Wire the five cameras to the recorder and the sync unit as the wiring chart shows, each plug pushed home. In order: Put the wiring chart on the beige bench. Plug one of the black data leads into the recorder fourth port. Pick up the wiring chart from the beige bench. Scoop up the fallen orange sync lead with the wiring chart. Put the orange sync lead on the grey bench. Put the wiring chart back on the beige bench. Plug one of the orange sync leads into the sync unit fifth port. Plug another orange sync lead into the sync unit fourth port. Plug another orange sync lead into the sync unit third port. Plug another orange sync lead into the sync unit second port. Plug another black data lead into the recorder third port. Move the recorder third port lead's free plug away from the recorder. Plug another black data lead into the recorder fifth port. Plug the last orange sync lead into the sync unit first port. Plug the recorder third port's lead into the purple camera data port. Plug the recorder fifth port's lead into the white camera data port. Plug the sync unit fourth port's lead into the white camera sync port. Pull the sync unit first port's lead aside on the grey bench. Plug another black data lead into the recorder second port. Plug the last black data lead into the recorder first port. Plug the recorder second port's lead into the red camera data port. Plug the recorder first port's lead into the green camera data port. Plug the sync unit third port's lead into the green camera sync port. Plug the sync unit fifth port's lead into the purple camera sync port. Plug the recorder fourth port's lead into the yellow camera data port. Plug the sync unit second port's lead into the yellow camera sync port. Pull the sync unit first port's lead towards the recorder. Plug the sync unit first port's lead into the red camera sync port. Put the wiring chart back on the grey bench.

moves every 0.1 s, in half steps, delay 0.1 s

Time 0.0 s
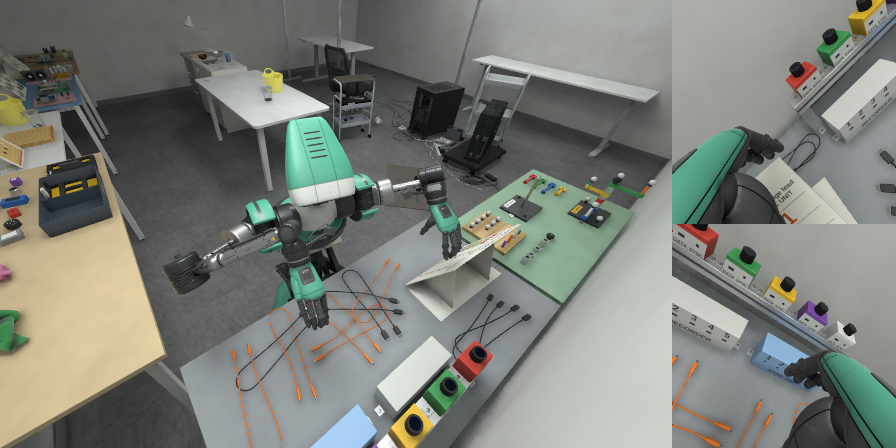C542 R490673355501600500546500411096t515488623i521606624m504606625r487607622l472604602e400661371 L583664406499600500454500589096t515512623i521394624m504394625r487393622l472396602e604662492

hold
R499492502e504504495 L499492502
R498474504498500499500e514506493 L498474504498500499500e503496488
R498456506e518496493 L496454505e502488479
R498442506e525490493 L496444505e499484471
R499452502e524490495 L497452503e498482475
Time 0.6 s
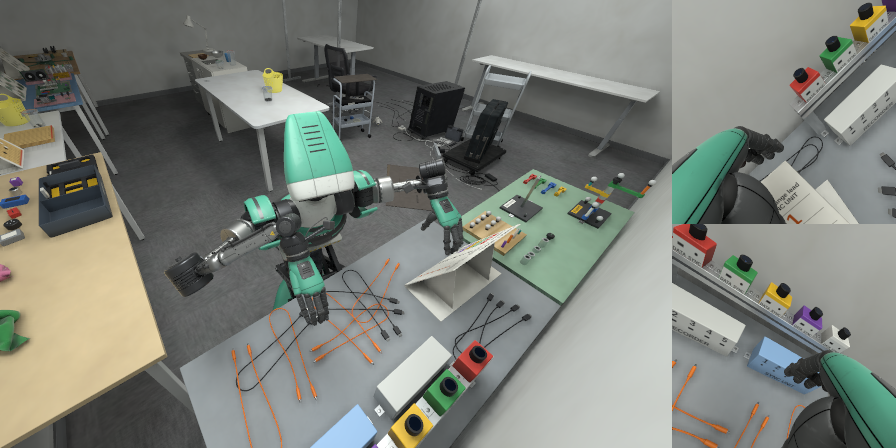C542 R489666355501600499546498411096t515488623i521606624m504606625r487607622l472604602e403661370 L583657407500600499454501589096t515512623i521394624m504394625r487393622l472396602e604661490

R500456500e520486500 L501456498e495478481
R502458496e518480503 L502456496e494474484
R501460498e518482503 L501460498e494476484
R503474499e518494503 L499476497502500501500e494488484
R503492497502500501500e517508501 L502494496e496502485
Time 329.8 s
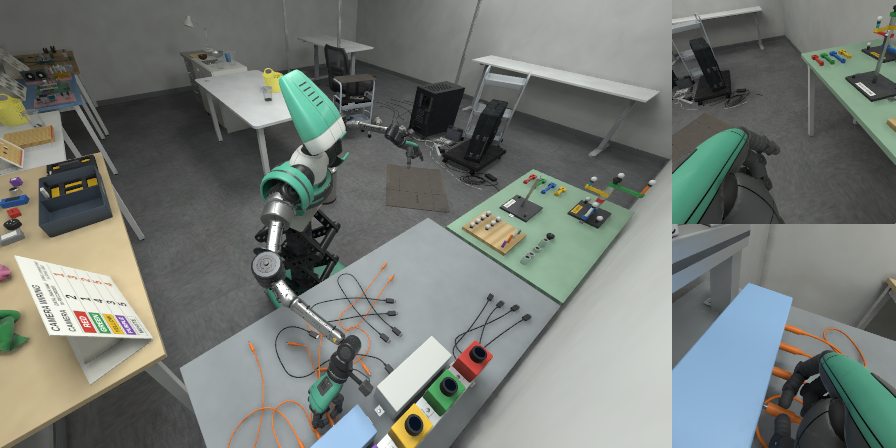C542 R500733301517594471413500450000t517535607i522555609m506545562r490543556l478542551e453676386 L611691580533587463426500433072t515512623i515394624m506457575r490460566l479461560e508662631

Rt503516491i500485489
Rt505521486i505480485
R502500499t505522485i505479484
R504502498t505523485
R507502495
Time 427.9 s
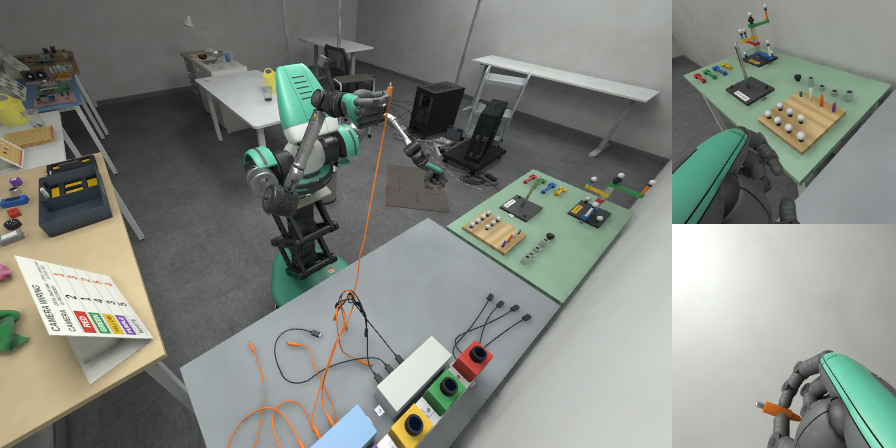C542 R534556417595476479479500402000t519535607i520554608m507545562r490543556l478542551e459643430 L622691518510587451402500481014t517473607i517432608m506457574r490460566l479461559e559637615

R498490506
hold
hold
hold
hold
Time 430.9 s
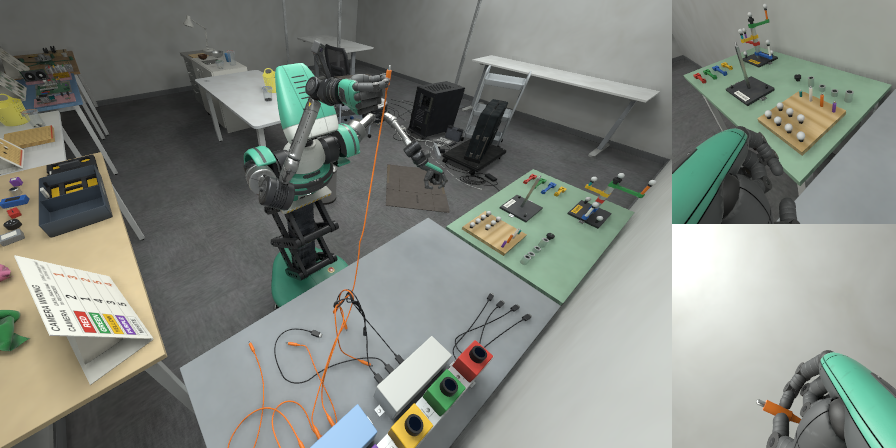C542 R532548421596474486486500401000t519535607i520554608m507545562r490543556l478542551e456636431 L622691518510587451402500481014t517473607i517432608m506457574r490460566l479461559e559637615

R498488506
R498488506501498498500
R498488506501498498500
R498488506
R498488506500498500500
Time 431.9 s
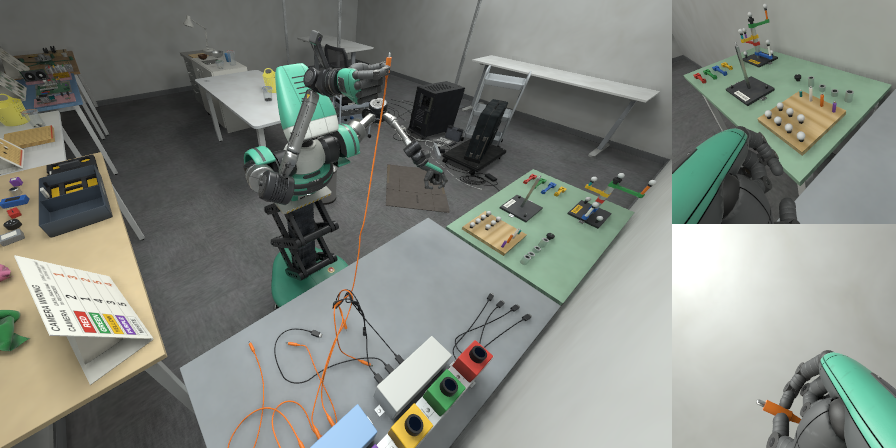C542 R532543424596473489488500401000t519535607i520554608m507545562r490543556l478542551e456631433 L622691518510587451402500481014t517473607i517432608m506457574r490460566l479461559e559637615

R498488506e493488502
R498486506e495488504
R498488506500498500500e498492503
R498488506e498492503
R498488506501498498500e498492503
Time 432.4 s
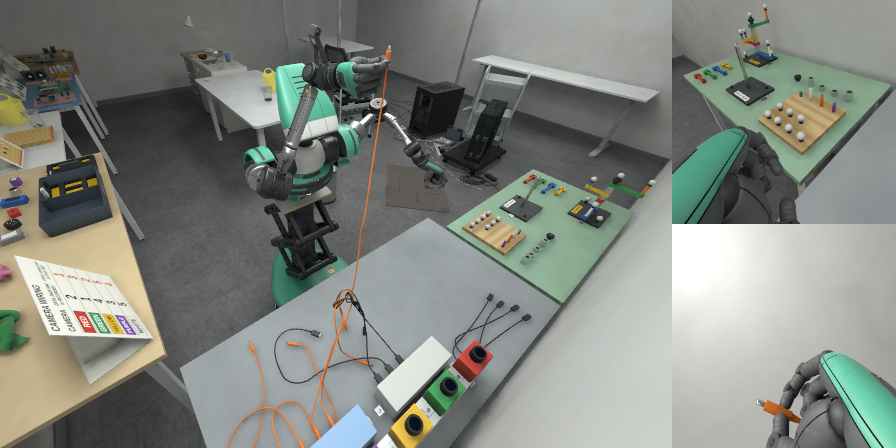C542 R531540425596473490490500401000t519535607i520554608m507545562r490543556l478542551e455628433 L622691518510587451402500481014t517473607i517432608m506457574r490460566l479461559e559637615

R498486506
R498488506500498500500
R497488508
R498488506498498499500
R498486506
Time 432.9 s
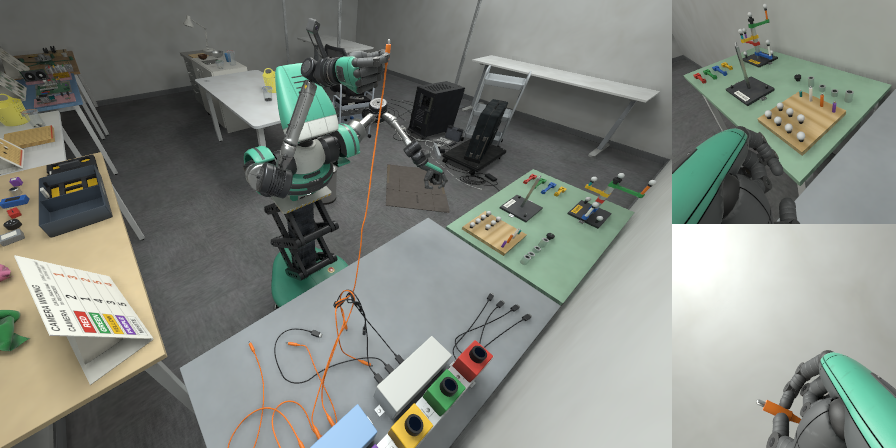C542 R531537426596473492492500400000t519535607i520554608m507545562r490543556l478542551e455626435 L622691518510587451402500481014t517473607i517432608m506457574r490460566l479461559e559637615

R498486506
R497486508e494486505
R496488505500498500500e490486503
R496488505e490488503
R498488506e496490505
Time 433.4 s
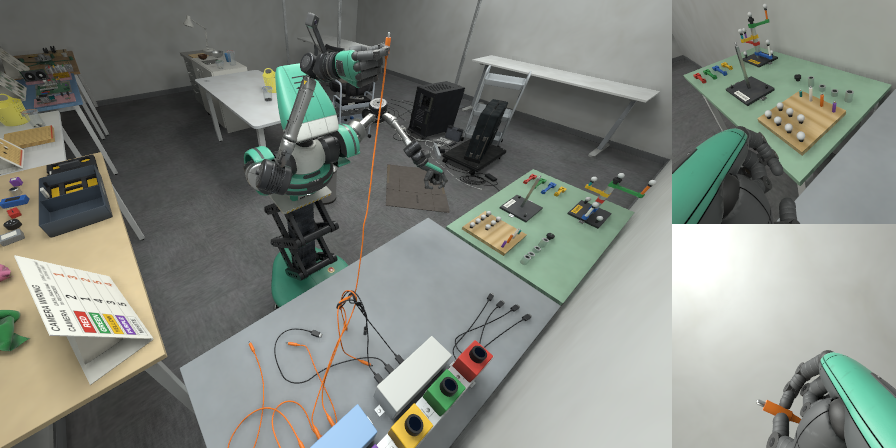C542 R531534428596472493492500400000t519535607i520554608m507545562r490543556l478542551e454624436 L622691518510587451402500481014t517473607i517432608m506457574r490460566l479461559e559637615

R498488506501498498500e496488505
R500486507e494486505
R497488508
R497488508
R496488505500498500500
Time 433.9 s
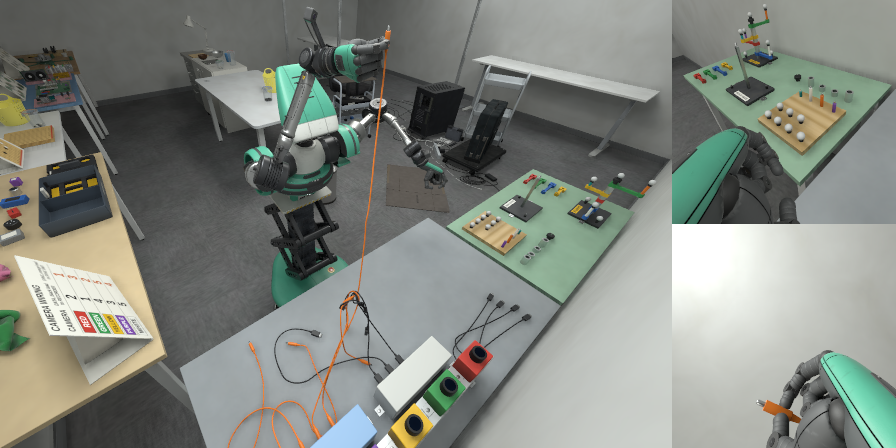C542 R530531429596472494494500400000t519535607i520554608m507545562r490543556l478542551e453621437 L622691518510587451402500481014t517473607i517432608m506457574r490460566l479461559e559637615

R498486506
R498486506
R497486508
R497488508500498500500
R497486508
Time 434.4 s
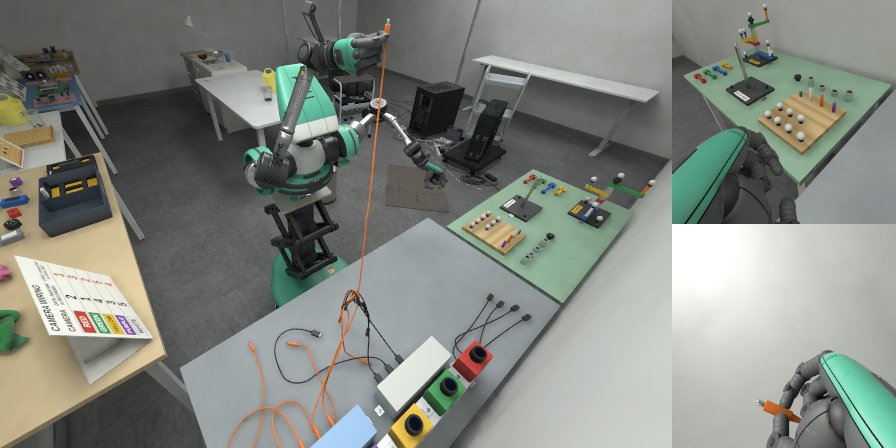C542 R530529430596472495495500400000t519535607i520554608m507545562r490543556l478542551e453619438 L622691518510587451402500481014t517473607i517432608m506457574r490460566l479461559e559637615

R498486506
R498486506
R498488509500498500500
R498488509
R497486508501498498500
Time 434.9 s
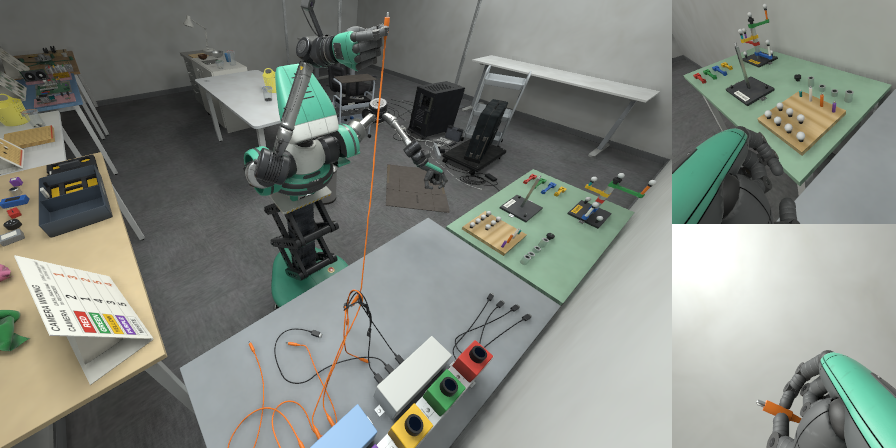C542 R530526431596472496496500400000t519535607i520554608m507545562r490543556l478542551e454617440 L622691518510587451402500481014t517473607i517432608m506457574r490460566l479461559e559637615

R498486506
R498486506
R498488506498498499500
R497488508
R497486508500498500500
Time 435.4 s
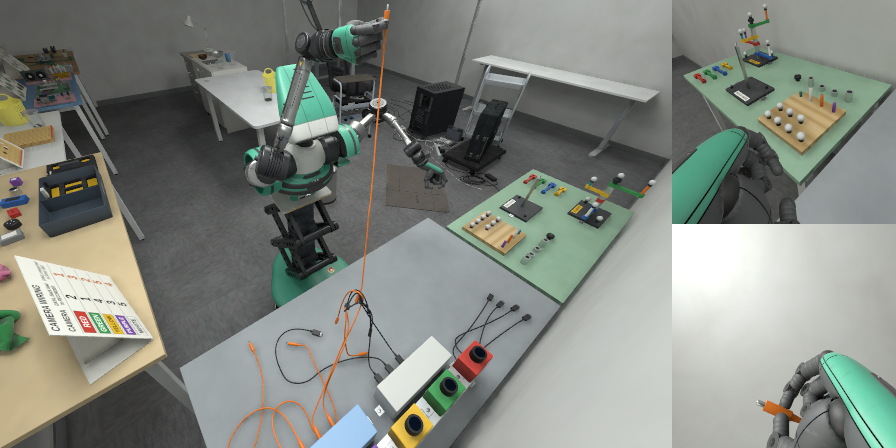C542 R529523433596471498498500400000t519535607i520554608m507545562r490543556l478542551e454615442 L622691518510587451402500481014t517473607i517432608m506457574r490460566l479461559e559637615

R497484508
R497484510500498500500
R497486510
R498486509
R499498502
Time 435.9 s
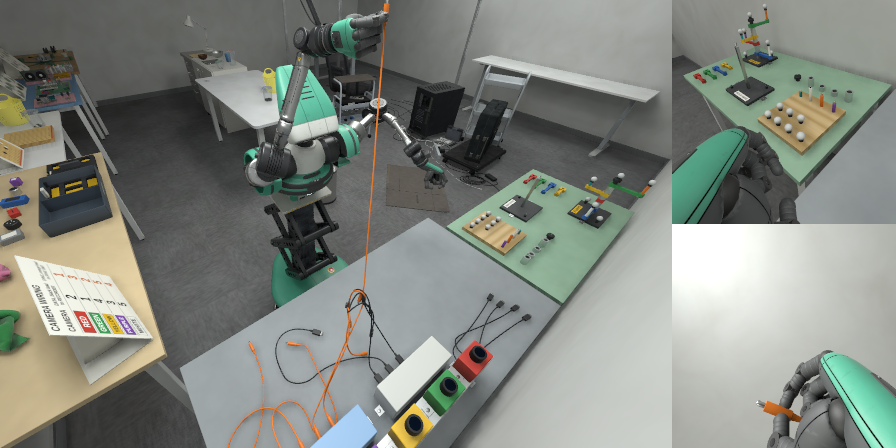C542 R529520434596471499499500400000t519535607i520555608m507545562r490543556l478542551e454613443 L622691518510587451402500481014t517473607i517432608m506457574r490460566l479461559e559637615

hold
hold
hold
R500498503
hold
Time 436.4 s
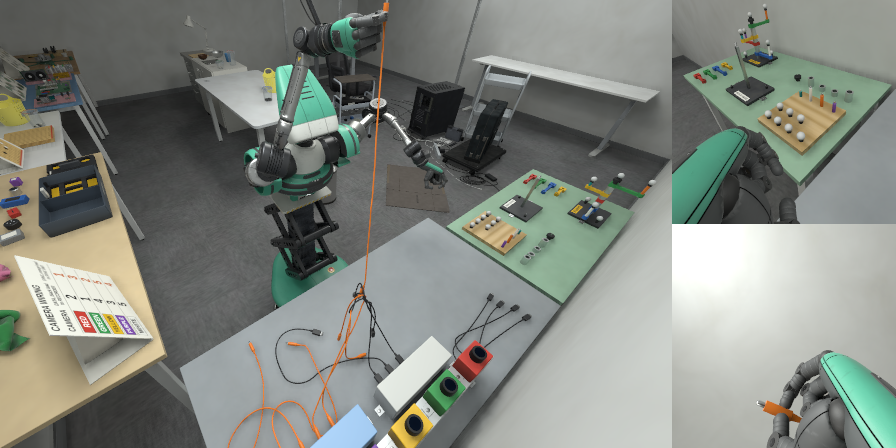C542 R529520434596471499499500400000t519535607i520554608m507545562r490543556l478542551e454613443 L622691518510587451402500481014t517473607i517432608m506457574r490460566l479461559e559637615

hold
hold
hold
hold
hold
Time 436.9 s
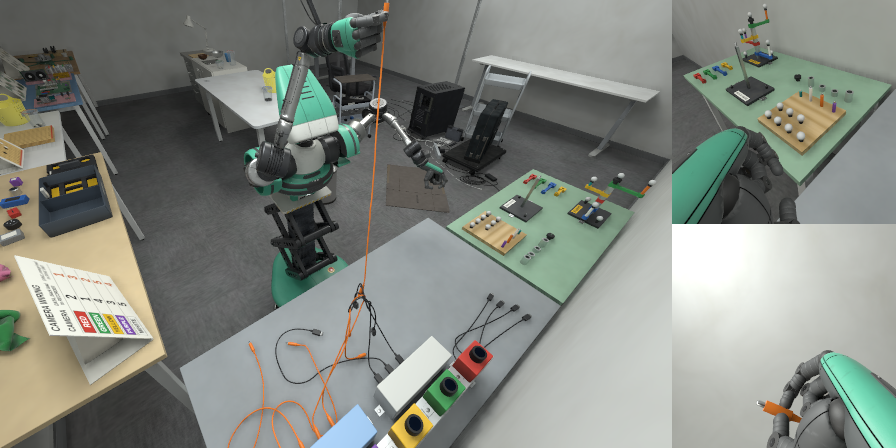C542 R529520434596471499499500400000t519535607i520554608m507545562r490543556l478542551e455613443 L622691518510587451402500481014t517473607i517432608m506457574r490460566l479461559e559637615

hold
R499498502
hold
hold
hold
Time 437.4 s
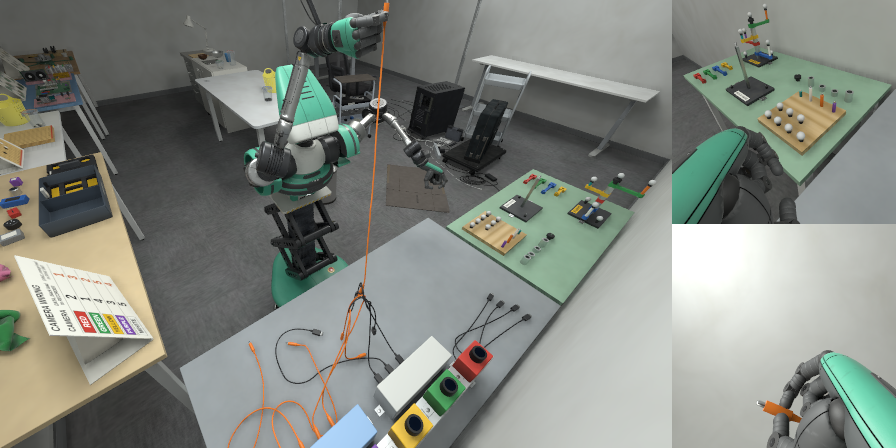C542 R529520434596471499499500400000t519535607i520554608m507545562r490543556l478542551e454613443 L622691518510587451402500481014t517473607i517432608m506457574r490460566l479461559e559637615

hold
hold
hold
hold
hold
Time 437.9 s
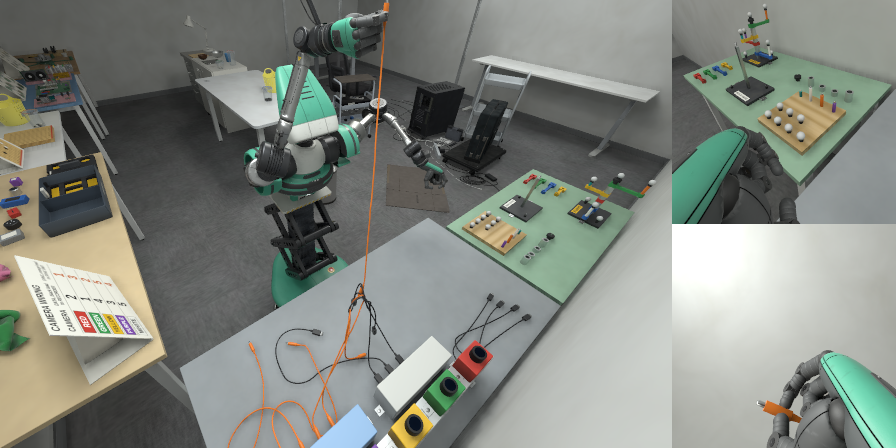C542 R529520434596471499499500400000t519535607i520554608m507545562r490543556l478542551e454613443 L622691518510587451402500481014t517473607i517432608m506457574r490460566l479461559e559637615

hold
hold
hold
hold
hold
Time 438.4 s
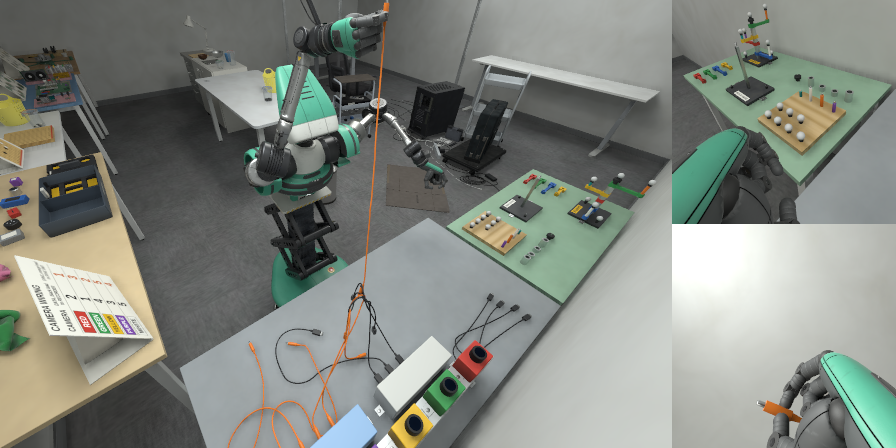C542 R529520434596471499499500400000t519535607i520554608m507545562r490543556l478542551e454613443 L622691518510587451402500481014t517473607i517432608m506457574r490460566l479461559e559637615

hold
hold
hold
hold
hold
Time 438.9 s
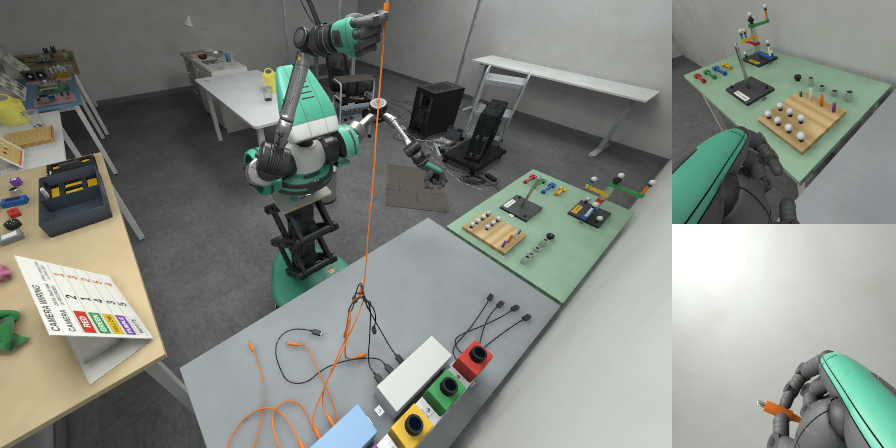C542 R529520434596471499499500400000t519535607i520554608m507545562r490543556l478542551e454613443 L622691518510587451402500481014t517473607i517432608m506457574r490460566l479461559e559637615

hold
hold
hold
hold
hold
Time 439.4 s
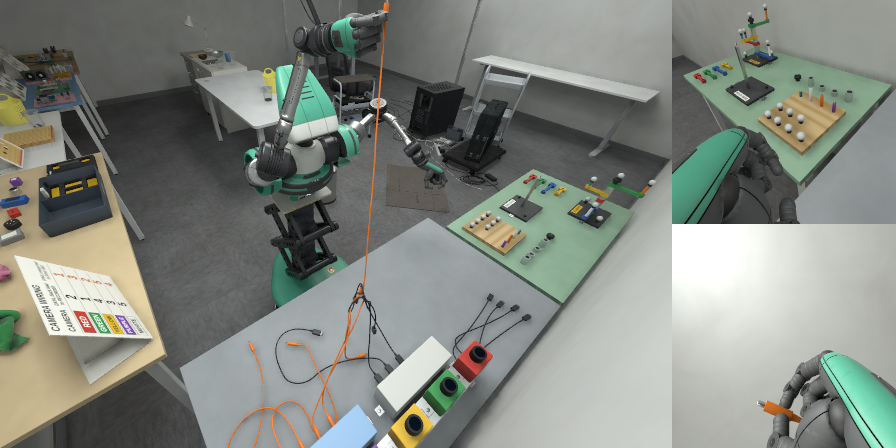C542 R529520434596471499499500400000t519535607i520554608m507545562r490543556l478542551e454613443 L622691518510587451402500481014t517473607i517432608m506457574r490460566l479461559e559637615

hold
hold
hold
hold
hold
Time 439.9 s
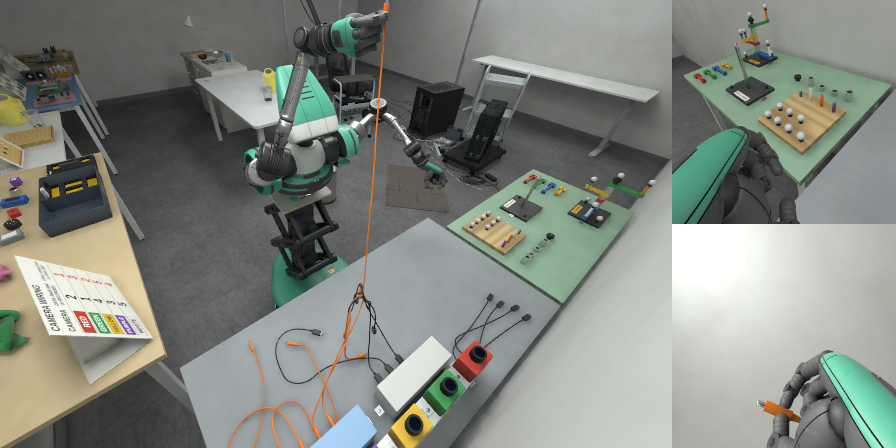C542 R529520434596471499499500400000t519535607i520554608m507545562r490543556l478542551e454613443 L622691518510587451402500481014t517473607i517432608m506457574r490460566l479461559e559637615

hold
hold
R499494504
R498490506500498500500
R497488508
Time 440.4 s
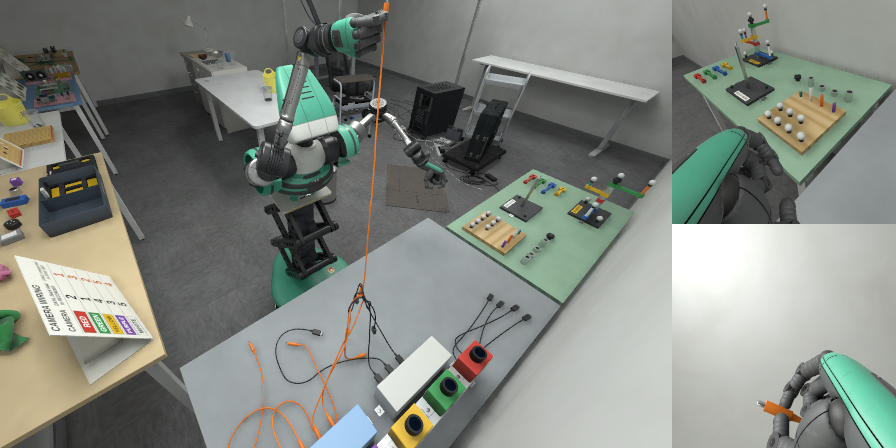C542 R529520434596471499499500400000t519535607i520554608m507545562r490543556l478542551e455613444 L622691518510587451402500481014t517473607i517432608m506457574r490460566l479461559e559637615

R496486509501498498500
R497486510
R498486509
R498486509498498499500
R497486510
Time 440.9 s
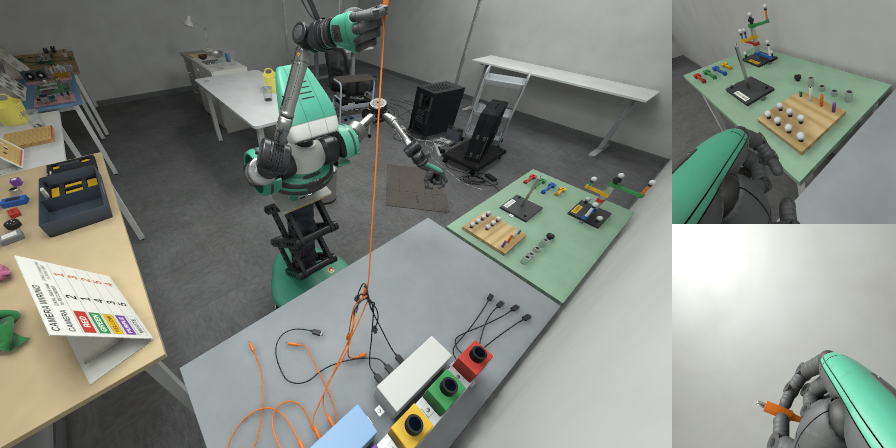C542 R529517435595470500501501400000t519535607i520554608m507545562r490543556l478542551e455611445 L622691518510587451402500481014t517473607i517432608m506457574r490460566l479461559e559637615

R498498503500500500500
hold
hold
hold
hold
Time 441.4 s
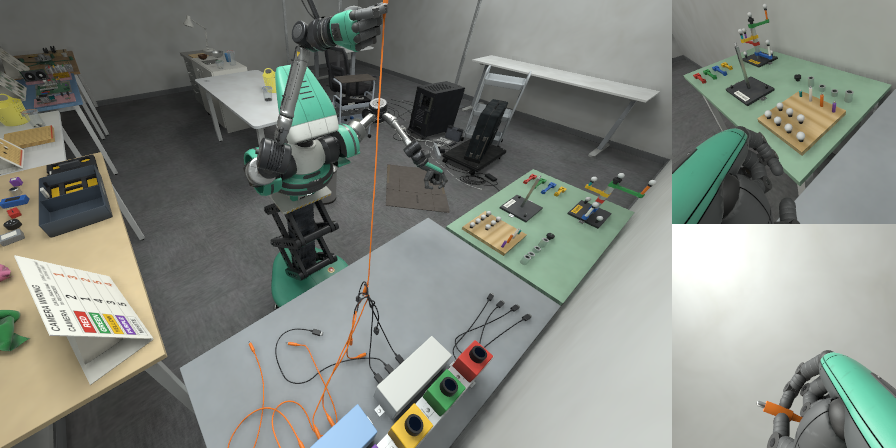C542 R528517435595470501501500400000t519535607i520554608m507545562r490543556l478542551e455611446 L622691518510587451402500481014t517473607i517432608m506457574r490460566l479461559e559637615

hold
hold
hold
hold
hold
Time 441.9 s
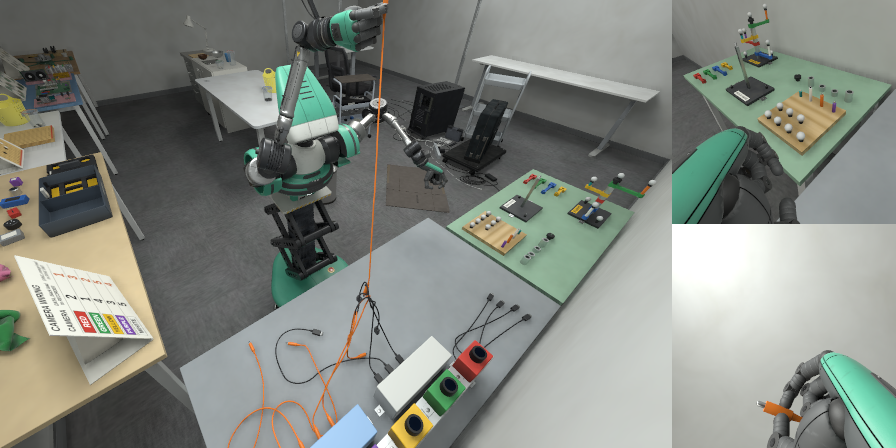C542 R528517435595470501501500400000t519535607i520554608m507545562r490543556l478542551e455611446 L622691518510587451402500481014t517473607i517432608m506457574r490460566l479461559e559637615

hold
hold
hold
hold
hold
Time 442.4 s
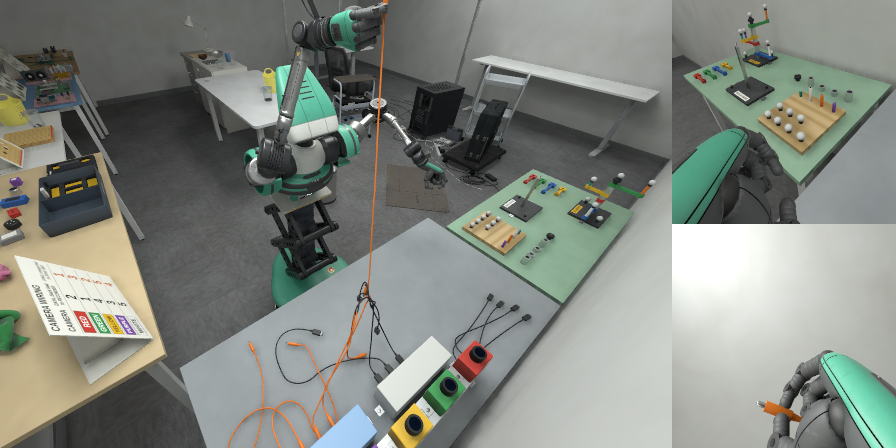C542 R528517435595470501501500400000t519535607i520554608m507545562r490543556l478542551e455611446 L622691518510587451402500481014t517473607i517432608m506457574r490460566l479461559e559637615

hold
hold
hold
hold
hold
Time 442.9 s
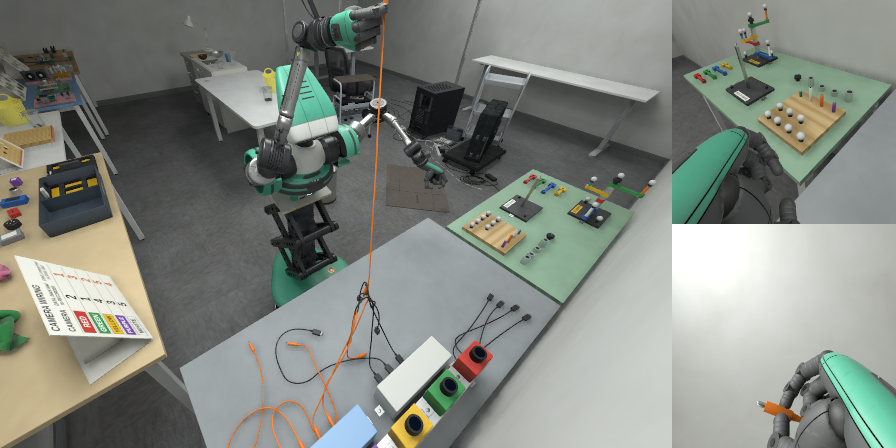C542 R528517435595470501501500400000t519535607i520554608m507545562r490543556l478542551e455611446 L622691518510587451402500481014t517473607i517432608m506457574r490460566l479461559e559637615

hold
hold
hold
hold
hold
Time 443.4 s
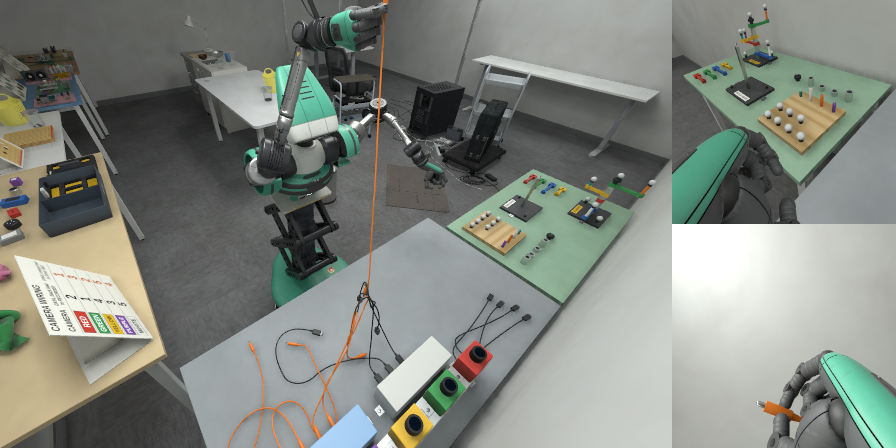C542 R528517435595470501501500400000t519535607i520554608m507545562r490543556l478542551e455611446 L622691518510587451402500481014t517473607i517432608m506457574r490460566l479461559e559637615

hold
hold
hold
hold
hold
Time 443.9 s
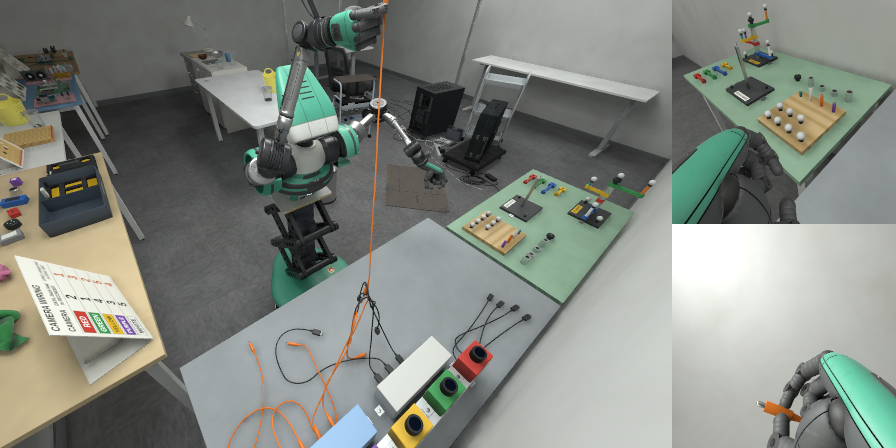C542 R528517435595470501501500400000t519535607i520554608m507545562r490543556l478542551e455611446 L622691518510587451402500481014t517473607i517432608m506457574r490460566l479461559e559637615

hold
hold
hold
hold
hold
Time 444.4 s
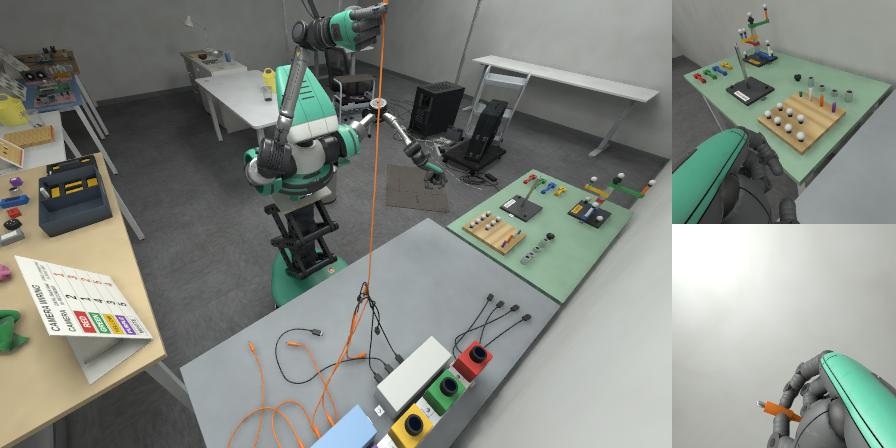C542 R528517435595470501501500400000t519535607i520554608m507545562r490543556l478542551e455611446 L622691518510587451402500481014t517473607i517432608m506457574r490460566l479461559e559637615

hold
hold
hold
hold
hold
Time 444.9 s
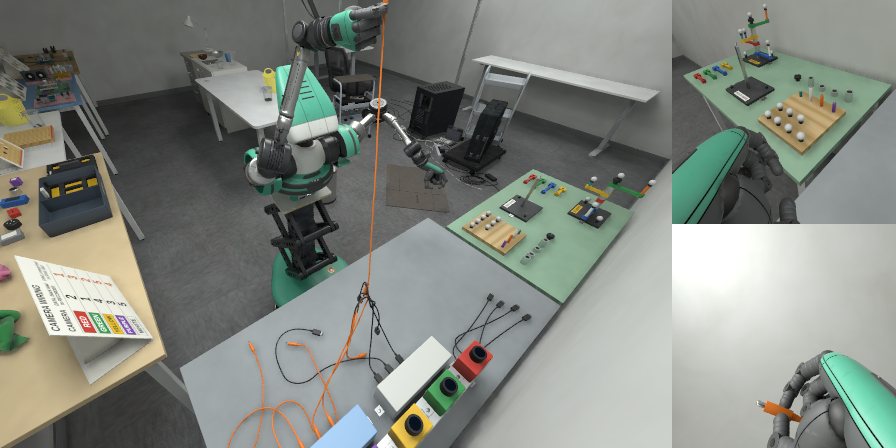C542 R528517435595470501501500400000t519535607i520554608m507545562r490543556l478542551e455611446 L622691518510587451402500481014t517473607i517432608m506457574r490460566l479461559e559637615

hold
hold
Rt502511495i501490493
R498494506t502514493i502487491
R498492509i501486490
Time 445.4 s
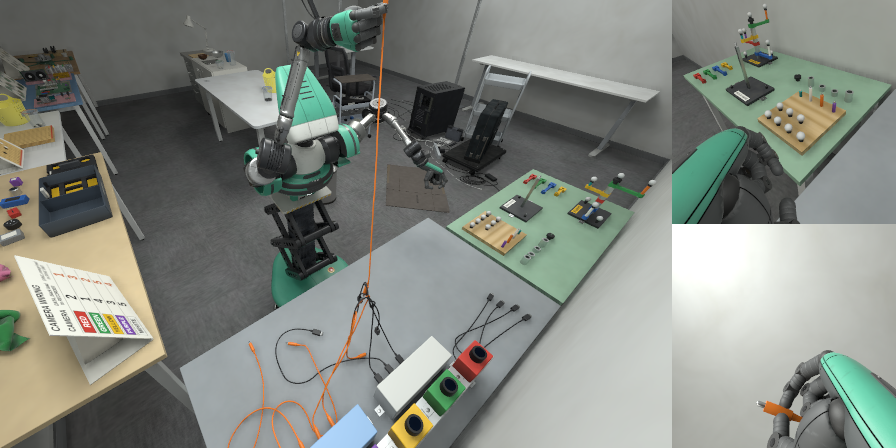C542 R528517435595470501501500400000t519535607i521555608m507545562r490543556l478542551e455611446 L622691518510587451402500481014t517473607i517432608m506457574r490460566l479461559e559637615

R497488510500498500500t503514492
R497488510t504514492
R497488510
R497492508500500500500
R496492505
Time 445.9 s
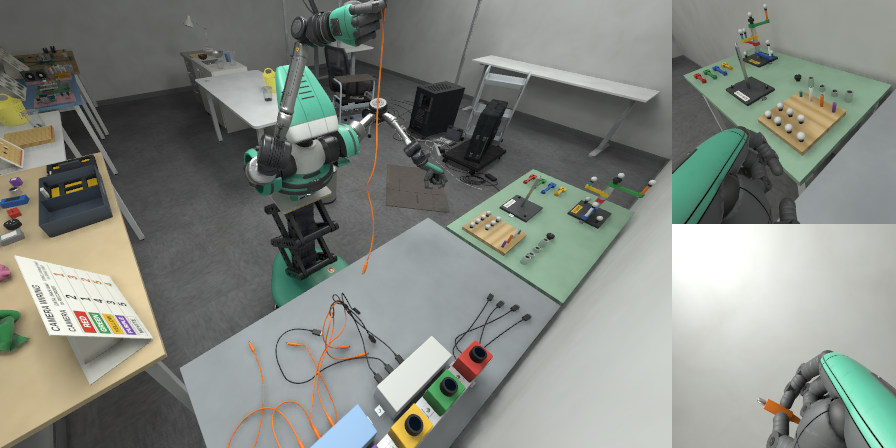C542 R528515438595470502502500400000t519535606i519554608m507545562r490543556l478542551e455609447 L622691518510587451402500481014t517473607i517432608m506457574r490460566l479461559e559637615

R496492505t501509496i501491494
R497490508t501505498i501494496
R497488510
R498488509500498500500
R498490509
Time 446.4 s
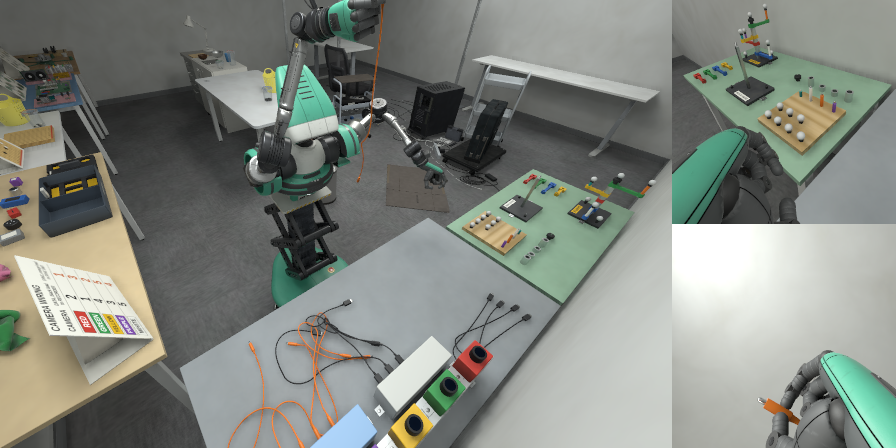C542 R527512439595470502502500400000t520535606i519555608m507545562r490543556l478542551e455607449 L622691518510587451402500481014t517473607i517432608m506457574r490460566l479461559e559637615

R497490508
R497490508
R497490508
R497490508
R497488508
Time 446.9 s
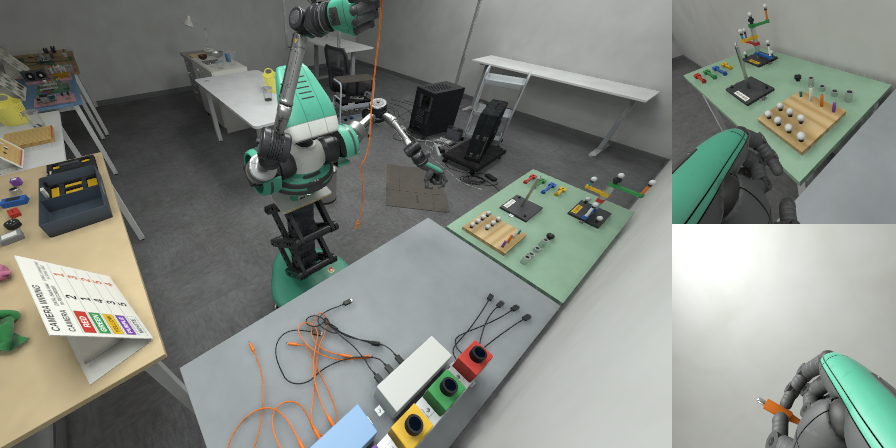C542 R527510441595470503503500400000t520535607i519555608m507545562r490543556l478542551e455605452 L622691518510587451402500481014t517473607i517432608m506457574r490460566l479461559e559637615

R497488508498498499500
R498490509
R498492506
R498496503501500498500
R499498502t499506497
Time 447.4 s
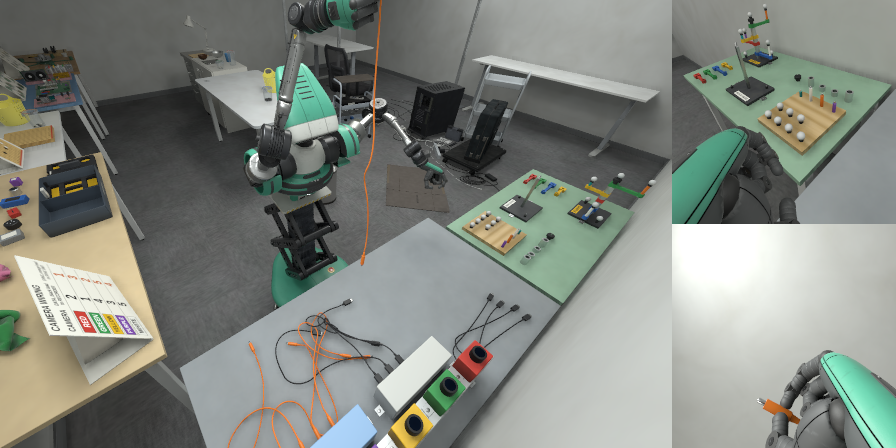C542 R527508443595469504504499400000t520535607i519555608m507545562r490543556l478542551e455603454 L622691518510587451402500481014t517473607i517432608m506457574r490460566l479461559e559637615

hold
hold
hold
hold
hold
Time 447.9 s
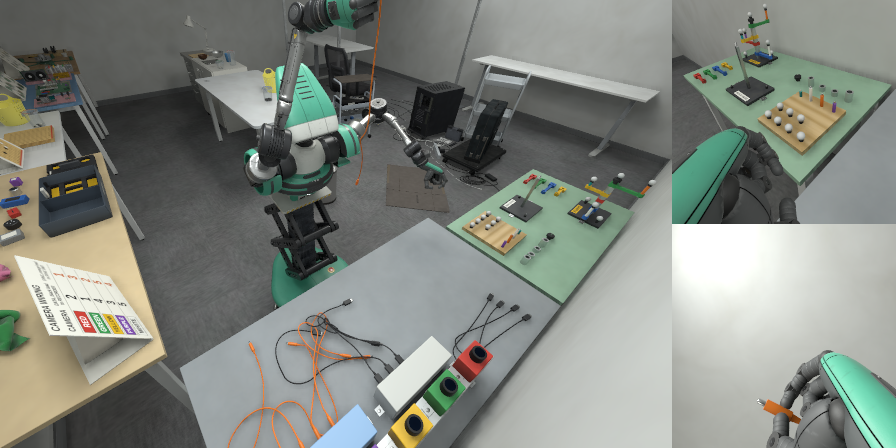C542 R527508443595469504504500400000t519535606i519555608m507545562r490543556l478542551e455603454 L622691518510587451402500481014t517473607i517432608m506457574r490460566l479461559e559637615

hold
hold
hold
hold
hold
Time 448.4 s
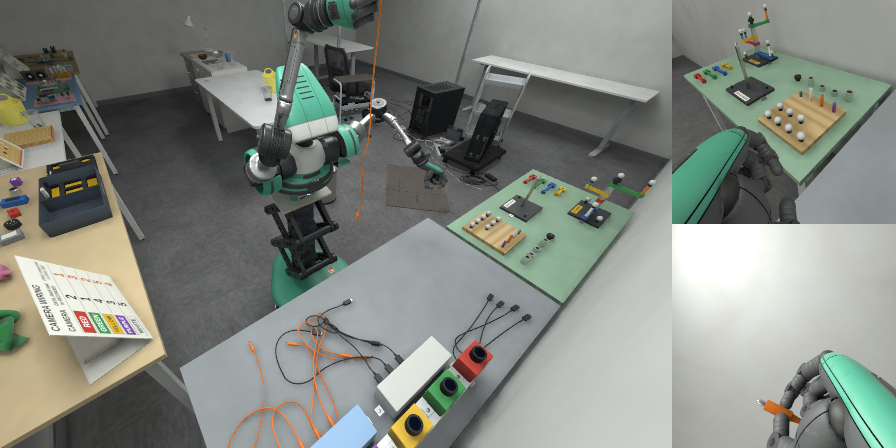C542 R527508443595469504504500400000t519535606i519555608m507545562r490543556l478542551e455603454 L622691518510587451402500481014t517473607i517432608m506457574r490460566l479461559e559637615

hold
hold
hold
hold
hold
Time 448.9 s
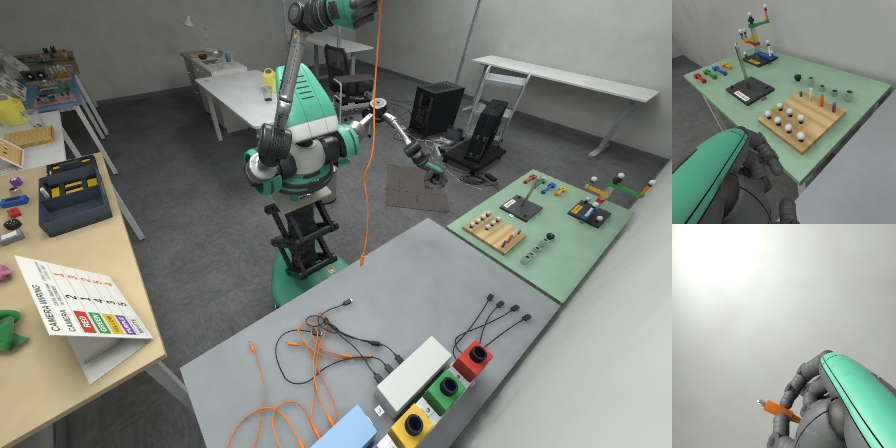C542 R527508443595469504504500400000t519535606i519555608m507545562r490543556l478542551e455603454 L622691518510587451402500481014t517473607i517432608m506457574r490460566l479461559e559637615

hold
hold
hold
hold
hold
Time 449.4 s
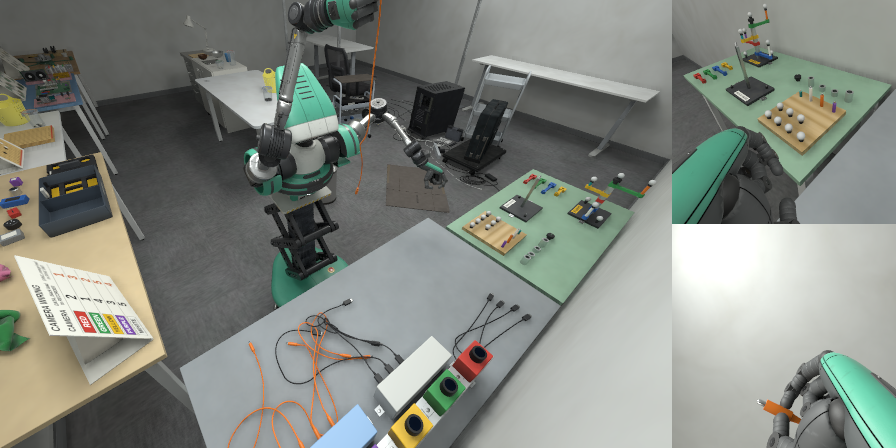C542 R526508443595469504504500400000t519535606i519555608m507545562r490543556l478542551e455603454 L622691518510587451402500481014t517473607i517432608m506457574r490460566l479461559e559637615

hold
hold
hold
hold
hold
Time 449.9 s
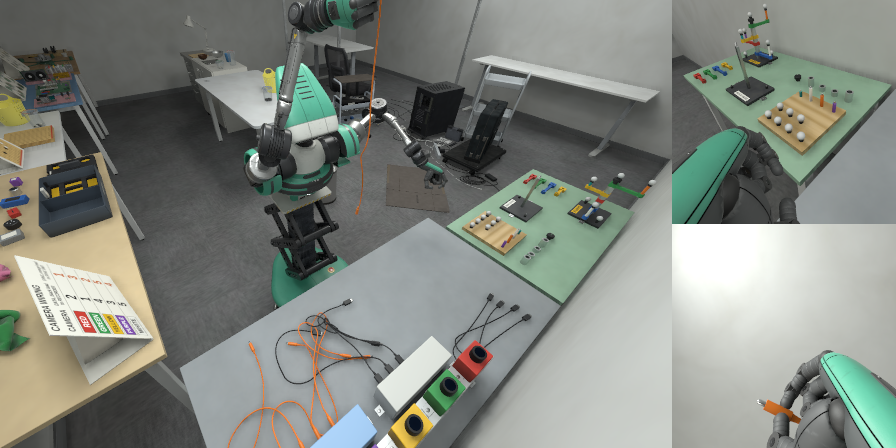C542 R527508443595469504504500400000t519535606i519555608m507545562r490543556l478542551e455603454 L622691518510587451402500481014t517473607i517432608m506457574r490460566l479461559e559637615

hold
hold
hold
hold
hold
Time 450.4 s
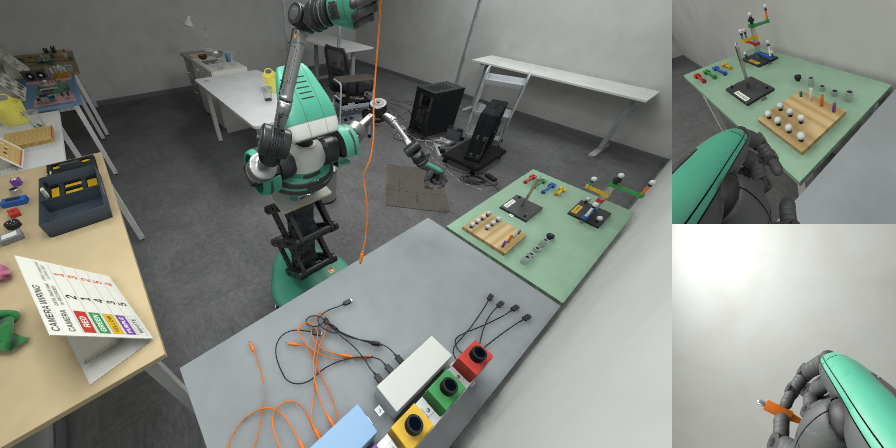C542 R527508443595469504504500400000t519535606i519555608m507545562r490543556l478542551e455603454 L622691518510587451402500481014t517473607i517432608m506457574r490460566l479461559e559637615

hold
hold
hold
hold
hold
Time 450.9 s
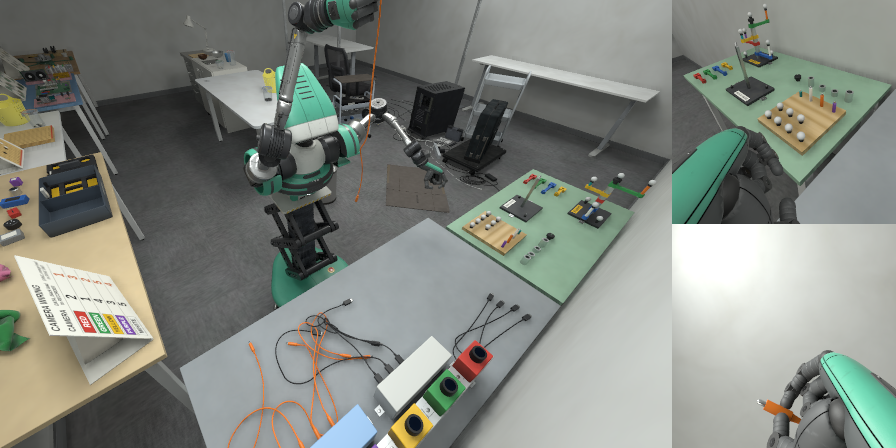C542 R527508443595469504504500400000t519535606i519555608m507545562r490543556l478542551e455603454 L622691518510587451402500481014t517473607i517432608m506457574r490460566l479461559e559637615

hold
hold
hold
hold
hold
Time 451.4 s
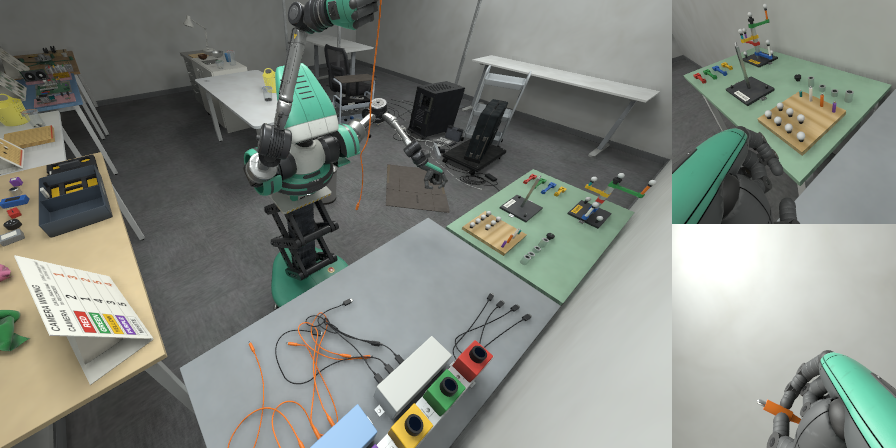C542 R527508443595469504504500400000t519535606i519555608m507545562r490543556l478542551e455603454 L622691518510587451402500481014t517473607i517432608m506457574r490460566l479461559e559637615

hold
hold
hold
hold
hold
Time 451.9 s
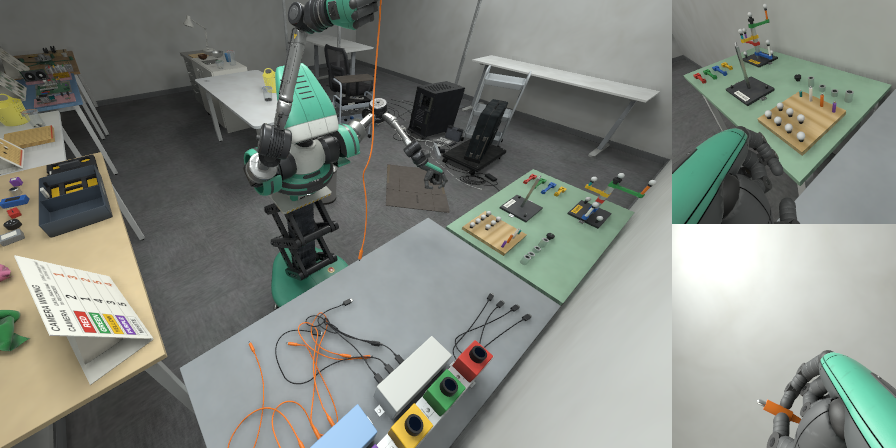C542 R527508443595469504504500400000t519535606i519555608m507545562r490543556l478542551e455603454 L622691518510587451402500481014t517473607i517432608m506457574r490460566l479461559e559637615

hold
hold
Rt499505498i501493496
hold
hold
